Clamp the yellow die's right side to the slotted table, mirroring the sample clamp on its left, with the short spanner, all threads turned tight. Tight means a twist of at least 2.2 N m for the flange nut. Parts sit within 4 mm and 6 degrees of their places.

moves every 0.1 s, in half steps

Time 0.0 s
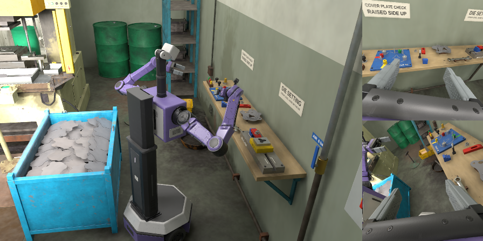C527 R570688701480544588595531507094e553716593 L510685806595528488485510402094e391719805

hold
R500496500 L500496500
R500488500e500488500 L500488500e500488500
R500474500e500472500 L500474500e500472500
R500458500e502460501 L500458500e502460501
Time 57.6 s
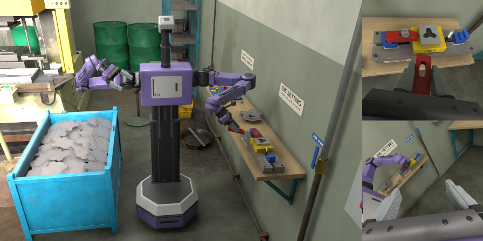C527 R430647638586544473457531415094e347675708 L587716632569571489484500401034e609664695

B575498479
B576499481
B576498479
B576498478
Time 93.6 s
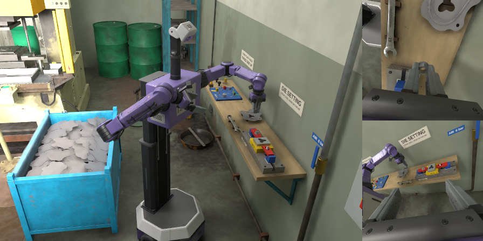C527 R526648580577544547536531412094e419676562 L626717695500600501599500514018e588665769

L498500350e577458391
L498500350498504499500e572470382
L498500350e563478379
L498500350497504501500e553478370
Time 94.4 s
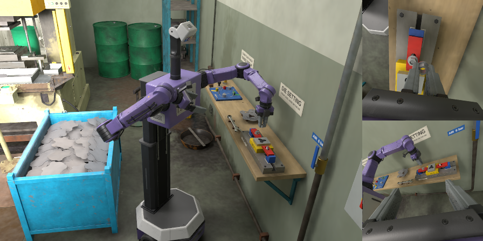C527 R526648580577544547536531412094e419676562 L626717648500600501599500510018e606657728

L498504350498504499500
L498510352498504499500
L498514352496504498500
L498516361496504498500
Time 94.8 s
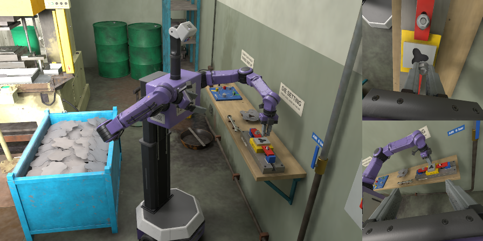C527 R526648580577544547536531412094e419676562 L625718624499600501600500508018e606657704

L498516372
L500514400
L501512429499502497500
L501506460
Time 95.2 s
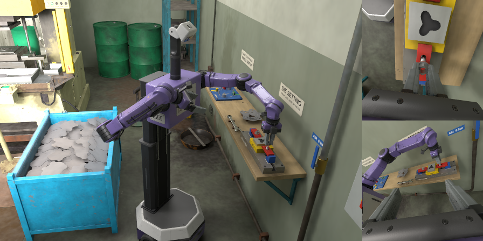C527 R526648579577544547536531412094e419676562 L625721606500600501600500507018e599660686

hold
L502500494
hold
hold
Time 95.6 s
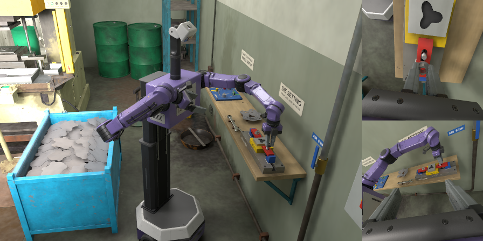C527 R526648580577544547536531412094e419676562 L625721604501600500600499506018e598661683

hold
L500502506499500502500
L499506513
L498512521
L498518525
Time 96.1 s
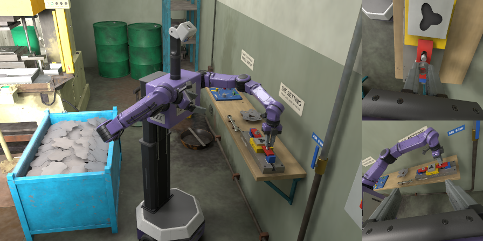C527 R526648580577544547536531412094e419676562 L625722605500600500600500506018e599661685

L500520522
L499520513
hold
hold
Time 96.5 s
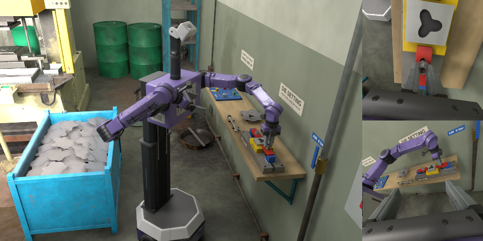C527 R526648580577544547536531412094e419676562 L625725608500600500600500506018e601662688

hold
hold
L500500500499548502500
L500500500499596502500
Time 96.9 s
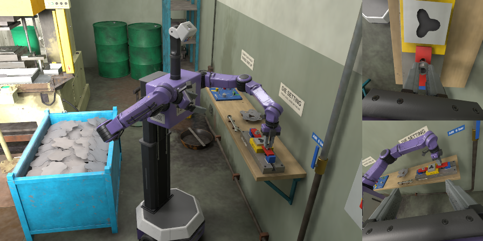C527 R526648580577544547536531412094e419676562 L625725608500600500600500494018e601662688

L500500500499634502500
L500500500500648500500
L499500502500652500500
L502500501500652500500
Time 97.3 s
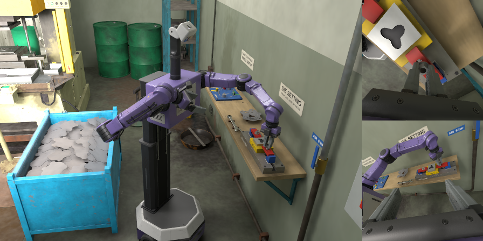C527 R526648580577544547536531412094e419676562 L625725608499600500564501424018e600661687

L502500501500652500500
L502500501498654499500
L503500499498654499500
L503502499499654497500
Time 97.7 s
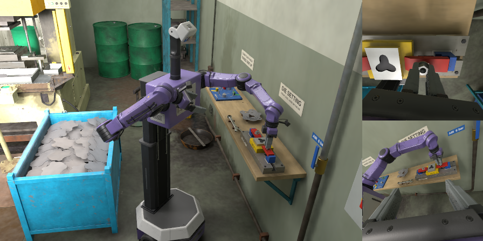C527 R526648580577544547536531412094e419676562 L625725608499600501484500401018e600660687

L504500500499654497500
L502500501499654497500
L503500499498654499500
L502500501500654500500
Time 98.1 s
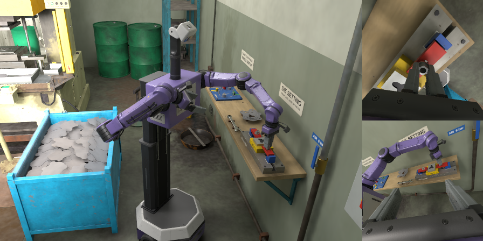C527 R526648580577544547536531412094e419676562 L625725608500600501415500448018e600659687

L503500499500654500500
L503500499500654500500
L503500499500654500500
L500500500498654499500
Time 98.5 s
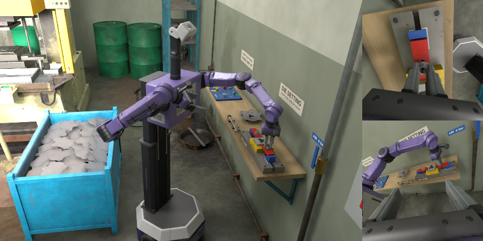C527 R526648580577544547536531412094e419676562 L625725608500600501405500531018e599658686

L500500500498654499500
L500500500498654499500
L500500500500654500500
L498500499500654500500
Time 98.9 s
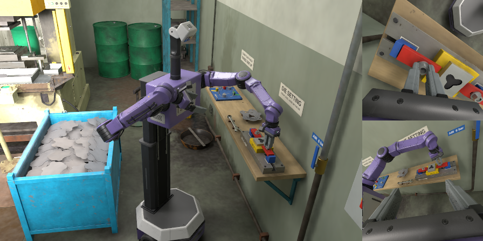C527 R526648580577544547536531412094e419676562 L625726608501600500461501592018e599657687

L498500499500654500500
L498500499500646500500
L498500499500606500500
L498500499500560500513
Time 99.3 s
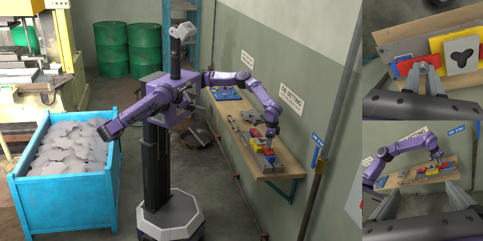C527 R526648580577544547536531412094e419676562 L625726608501600499533500594018e599656687

hold
hold
hold
hold
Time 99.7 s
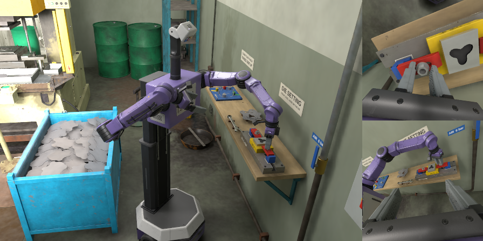C527 R526648580577544547536531412094e419676562 L625726607501600499539500592031e599656687

hold
hold
hold
hold
L501500503500492500500
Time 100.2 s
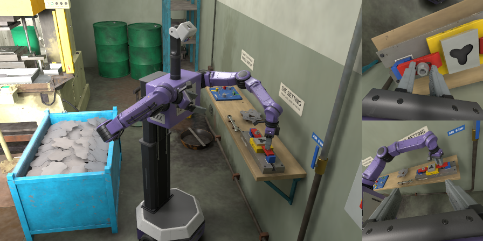C527 R526648580577544547536531412094e419676562 L625726607501600499539500592031e599656687

L501500503500452500500
L499500502500406500500
L500500500499370502500
L500500500499352502500
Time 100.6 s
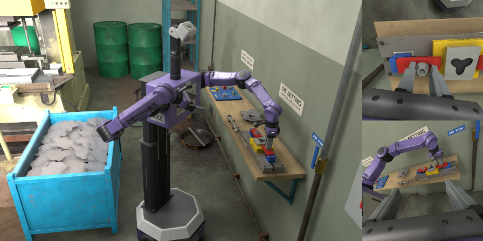C527 R526648580577544547536531412094e419676562 L625726608501600499499501600031e599657687

L500500500500346500500
L499500502500344500500
L499500502500344500500
L500498500500344500500
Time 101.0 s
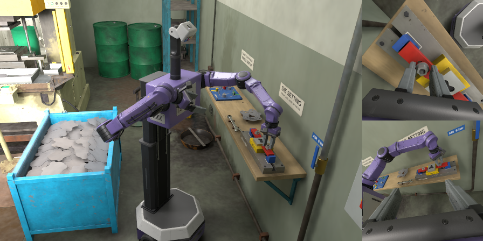C527 R526648580577544547536531412094e419676562 L625726608501600500423500564031e599657687

L500498500500344500500
L500500500500344500500
L499500502500344500500
L501500503500346500500
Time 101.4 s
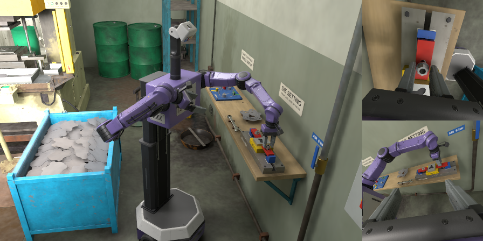C527 R526648580577544547536531412094e419676562 L625726608500600500402500483031e599658687

L501500503500346500500
L500500500500344500500
L500500500500344500500
L500498500500344500500
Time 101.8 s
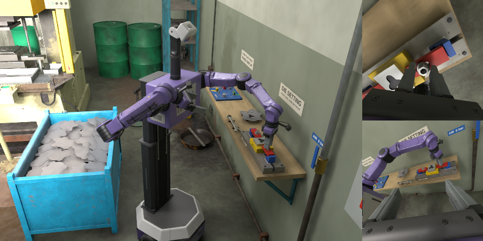C527 R526648580577544547536531412094e419676562 L625726608500600500450500413031e600659687

L500498500500344500500
L500498500500344500500
L499500502500344500500
L499500502500344500500
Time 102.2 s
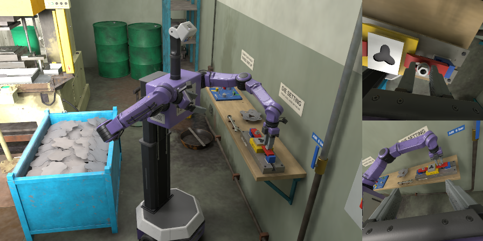C527 R526648580577544547536531412094e419676562 L625725608499600500534500406031e600660687

L500500500500346500500
L500500500500346500500
L500500500500344500500
L499500502500352500500
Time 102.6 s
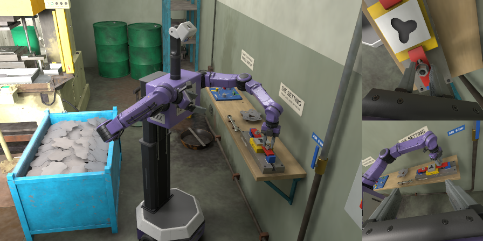C527 R526648580577544547536531412094e419676562 L625725608500600500594500465031e601661688

L500500500500392500500
L500500500500440500480
hold
hold
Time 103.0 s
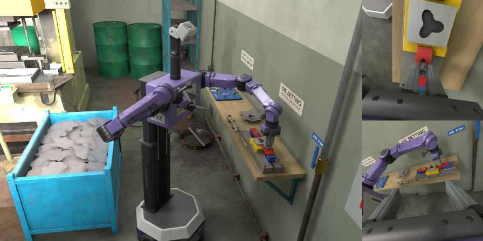C527 R526648580577544547536531412094e419676562 L625725608500600500599500512018e601662688

hold
L499500502500508500500
L499500502500548500500
L499500502500592500500
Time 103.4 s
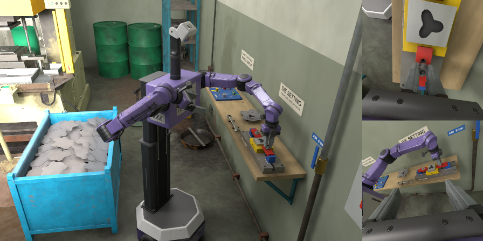C527 R526648580577544547536531412094e419676562 L625725608500600499600500506018e601662688

L500500500501628503500
L500500500502644501500
L499500502502650501500
L497500501500652500500
